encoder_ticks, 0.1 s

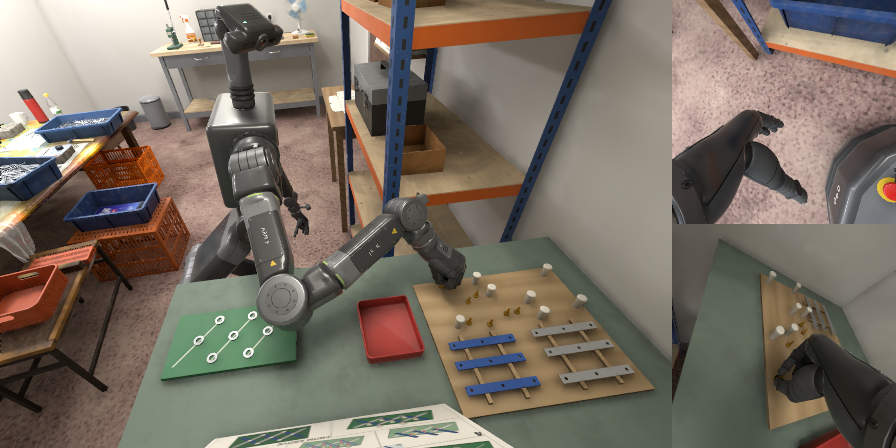R joints 13 67 -2 117 40 -86 57, 439 -459 870, 0 0 -100, 83 -56 0, 0, tips 15 38 124, 16 56 125, 6 43 74, -10 40 65, -21 39 59. L joints -1 42 -61 48 56 -7 65, 102 400 347, -26 -48 -84, -57 -62 53, 96, tips 15 12 123, 21 -106 124, 4 -106 125, -13 -107 122, -28 -104 102. Torso joints 239. Base. Camera 130 -885 1472, 10 76 -65, 98 -19 -6
2193,2809,2028,3376,2503,1072,2698,0,15,38,124,16,56,125,6,43,74,-10,40,65,-21,39,59,2031,2524,1351,2590,2683,1971,2790,96,15,12,123,21,-106,124,4,-106,125,-13,-107,122,-28,-104,102,239,0,0,2048

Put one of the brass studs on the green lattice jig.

2204,2812,2028,3378,2510,1062,2696,1,15,39,123,16,55,125,6,43,73,-10,40,65,-21,39,58,2031,2524,1351,2590,2683,1971,2790,96,15,12,123,21,-106,124,4,-106,125,-13,-107,122,-28,-104,102,239,0,0,2048
